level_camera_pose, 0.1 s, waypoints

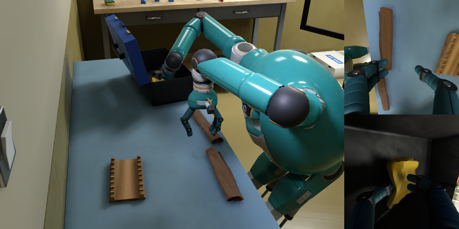R -47 744 1582, -22 72 66, -22 -70 68, 22, tips 0 -20 145, 12 19 147, -12 19 147. L 90 618 947, 0 100 0, -98 0 -20, 57, tips 0 38 146, 12 -37 147, -12 -36 147. Base. Camera 788, 0 51 86, 100 0 0
R488686646478572566478430568022t500500500i500500500m500500500 L522655487500600500402500480057t500500500i500500500m500500500 B500500500

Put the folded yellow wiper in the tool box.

R488686646478573565477431569022i500501499 L522655487499600500402499480057
